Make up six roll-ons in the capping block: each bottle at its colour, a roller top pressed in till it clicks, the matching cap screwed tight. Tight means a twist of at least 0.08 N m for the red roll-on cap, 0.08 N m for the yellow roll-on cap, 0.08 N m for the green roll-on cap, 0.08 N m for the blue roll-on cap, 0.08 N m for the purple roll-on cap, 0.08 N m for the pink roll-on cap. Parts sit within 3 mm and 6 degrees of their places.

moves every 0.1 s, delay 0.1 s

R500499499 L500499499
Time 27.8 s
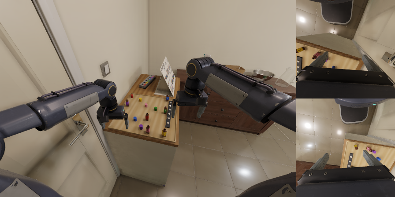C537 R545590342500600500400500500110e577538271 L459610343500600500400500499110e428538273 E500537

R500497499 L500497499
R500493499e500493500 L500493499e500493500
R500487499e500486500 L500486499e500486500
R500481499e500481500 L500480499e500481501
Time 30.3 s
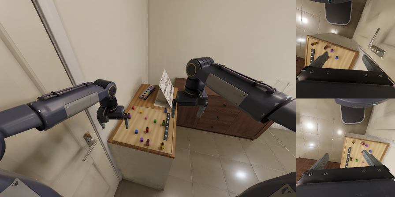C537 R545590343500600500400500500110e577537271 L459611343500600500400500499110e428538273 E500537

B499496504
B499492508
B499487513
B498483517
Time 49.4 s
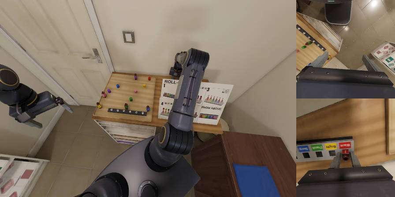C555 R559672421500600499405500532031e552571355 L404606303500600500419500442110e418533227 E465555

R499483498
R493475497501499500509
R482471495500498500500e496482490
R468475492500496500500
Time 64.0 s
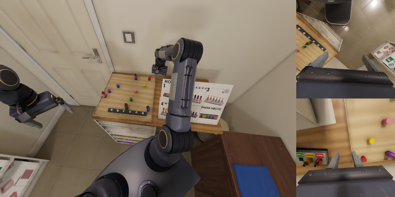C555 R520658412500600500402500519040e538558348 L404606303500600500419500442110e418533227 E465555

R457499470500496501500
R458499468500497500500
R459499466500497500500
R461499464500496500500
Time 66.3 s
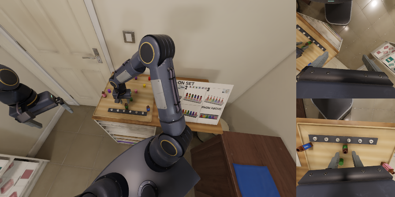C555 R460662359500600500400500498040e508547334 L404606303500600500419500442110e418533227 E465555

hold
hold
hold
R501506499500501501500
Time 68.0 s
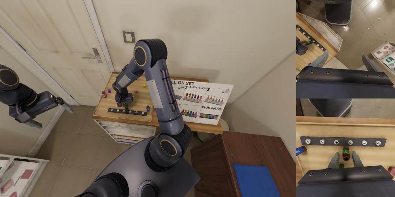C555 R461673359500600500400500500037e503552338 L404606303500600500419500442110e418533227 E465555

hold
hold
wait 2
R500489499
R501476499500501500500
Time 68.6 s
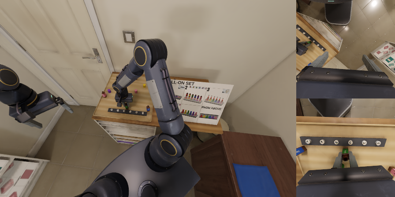C555 R461673359500600500400500500020e503552338 L404606303500600500419500442110e418533227 E465555

R503463501500502500500
R505455505500503500500
R510450512500503500500
R516452519500503500500
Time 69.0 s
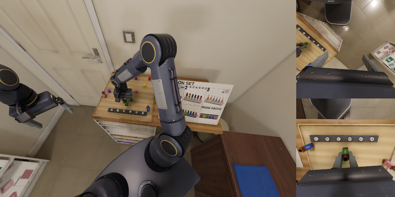C555 R461662360500600500400500502020e511545333 L404606303500600500419500442110e418533227 E465555

R525466528500503500500
R532480536500503500500
R537491540500503500500
R540497541500503499500
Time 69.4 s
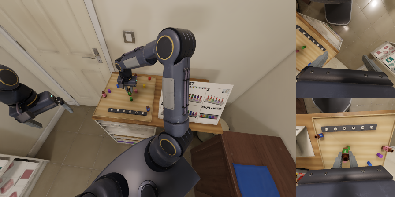C555 R470644370499600500400499507020e522541330 L404606303500600500419500442110e418533227 E465555

R541499540500503499500
R541500537500503500500
R543500536500503500500
R545499535501503500500e516510513
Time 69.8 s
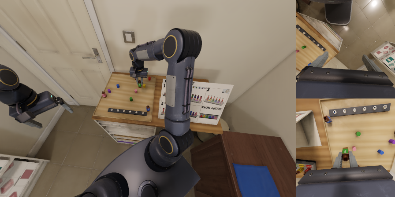C555 R486643388500600499401500511020e528544335 L404606303500600500419500442110e418533227 E465555

R546499533501503500500
R547499530500503500500
R547499527500503500500
R549499524501503500500
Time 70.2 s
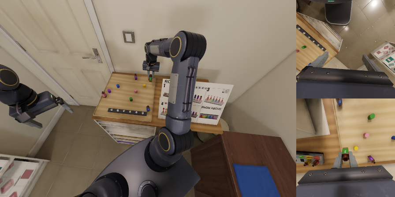C555 R509643405500600499401500516020e534548340 L404606303500600500419500442110e418533227 E465555

R553499521501503500500
R554499517500503500500
R554499513500503499500
R554499508500503499500
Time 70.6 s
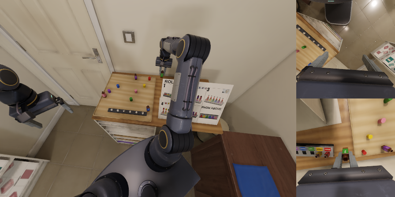C555 R531643415499600499402499521020e541553343 L404606303500600500419500442110e418533227 E465555

R556499504501503500500
R556499501501503500500
R555499497500503500500
R555500493500503499500
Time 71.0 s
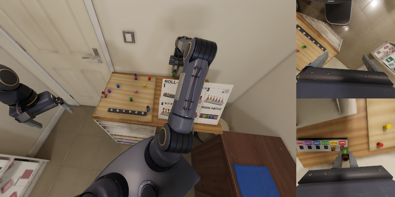C555 R555643418499600500403499525020e549556345 L404606303500600500419500442110e418533227 E465555

R551507490500503499500
R546517489501503500500
R530529492500502500500
R514536495500502499500
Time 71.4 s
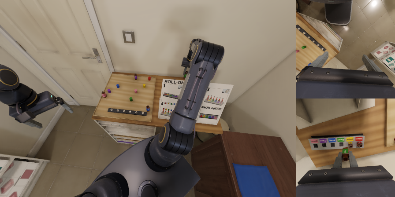C555 R575645415500600500404500529020e557559345 L404606303500600500419500442110e418533227 E465555

R503533498
R500525498501501500500
R500515498
R500509499
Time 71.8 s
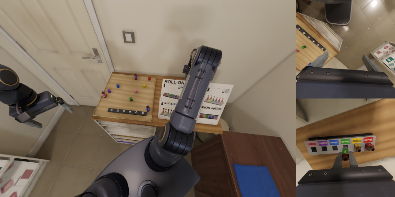C555 R582661413500600500405500531020e559565348 L404606303500600500419500442110e418533227 E465555

R499504499
R499501499
hold
R500499499
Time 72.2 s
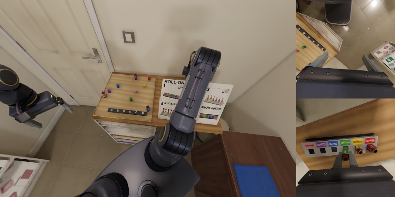C555 R581664414500600500405500532020e559567349 L404606303500600500419500442110e418533227 E465555

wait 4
R499498498
hold
hold
hold
R500501499
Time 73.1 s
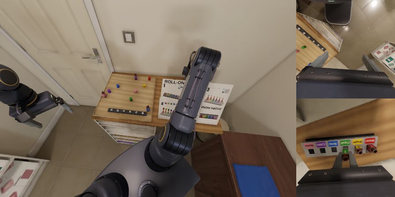C555 R581664413500600500405500532020e559566349 L404606303500600500419500442110e418533227 E465555

R500504499
R500507499
R500508499
R499511499
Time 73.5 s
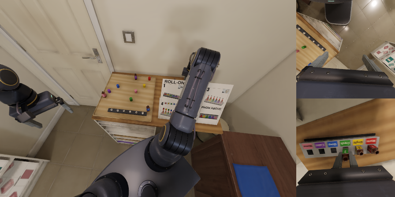C555 R581667414500600500405500532020e559568350 L404606303500600500419500442110e418533227 E465555

R499514499
R500510499
R500504498
hold
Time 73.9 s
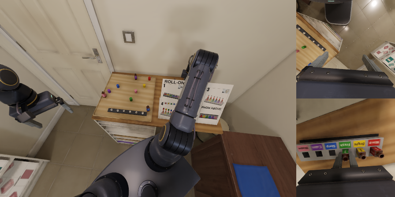C555 R581672414500600500405500532020e560570351 L404606303500600500419500442110e418533227 E465555

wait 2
R500499499500501500511
hold
R500499499500500500500
hold
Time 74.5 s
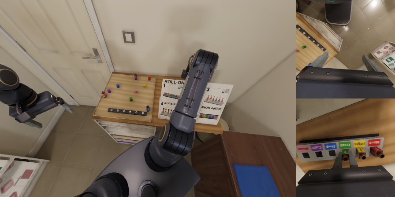C555 R581672414500600500405500532020e560570351 L404606303500600500419500442110e418533227 E465555

hold
hold
R499493498
R499483499
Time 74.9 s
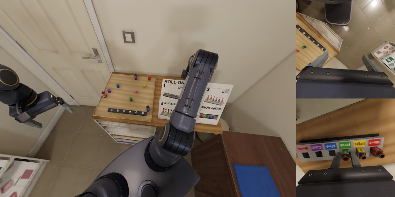C555 R581672414500600500405500532031e560571351 L404606303500600500419500442110e418533227 E465555

R496472496500505500509
R488465492500515500500
R474471488500527500500
R459485486500538500500
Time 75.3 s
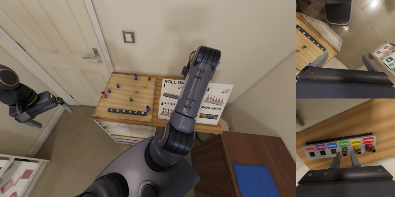C555 R579662412500600500409500542038e557564348 L404606303500600500419500442110e418533227 E465555

R448495488500543500500
R446499492500540500500
R444499496500534500500e474491499
R445498498500524500500
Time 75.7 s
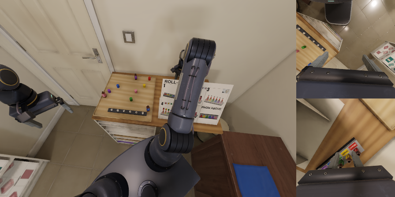C555 R558658408500600500448500585040e545555344 L404606303500600500419500442110e418533227 E465555

R444499499500515501500
R443499499
R444499497
R444499494
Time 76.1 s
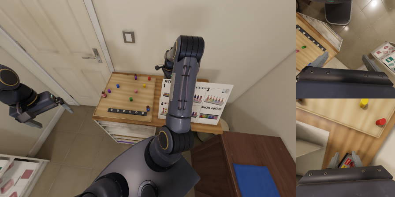C555 R537658408500600500470500595040e535553344 L404606303500600500419500442110e418533227 E465555

R447499488500500500500
R449499481
R456499471
R465499461
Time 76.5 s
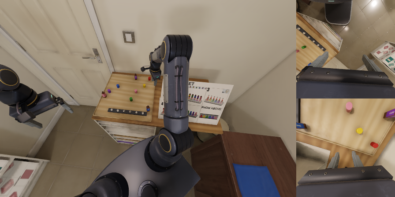C555 R510658403500600500470500596040e524551342 L404606303500600500419500442110e418533227 E465555

R474499452
R485499448
R493499445
R500499445
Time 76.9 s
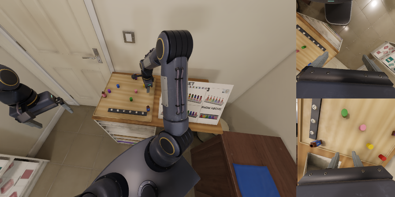C555 R499658383500600500470500595040e521543333 L404606303500600500419500442110e418533227 E465555

R504500447
R507502453
R507505463
R505508475
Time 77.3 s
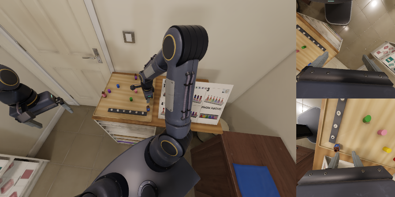C555 R500659361500600501470499595040e525536322 L404606303500600500419500442110e418533227 E465555

R503508487
R501507494
R501504498
hold
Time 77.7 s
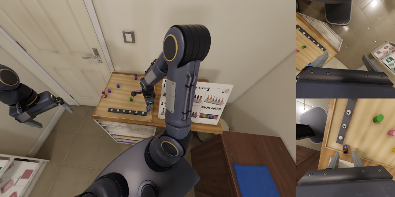C555 R501662354500600500470500595040e525536321 L404606303500600500419500442110e418533227 E465555

hold
R500500499
hold
R501503499
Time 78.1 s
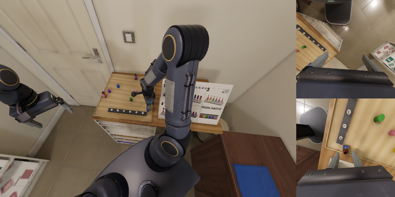C555 R501663354500600500470500595040e524536322 L404606303500600500419500442110e418533227 E465555

R501508499500501500500
R501515499
R501520499
R501519499
